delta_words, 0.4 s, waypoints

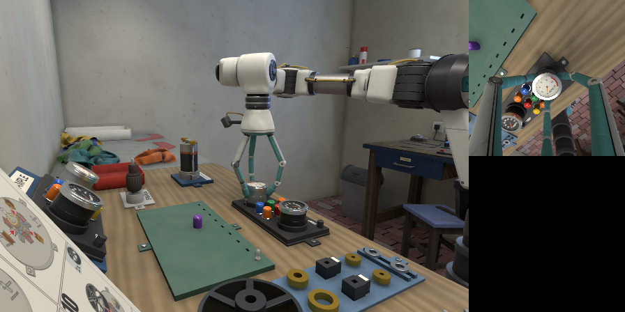R 56 226 679, 0 100 0, 78 0 63, 47, tips 0 -29 199, 26 15 200, -26 16 199. Camera 1126, 0 20 98, 100 -1 0

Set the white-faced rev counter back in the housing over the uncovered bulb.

R down 6 cw 1 close 15t500519495i474484491m524486491
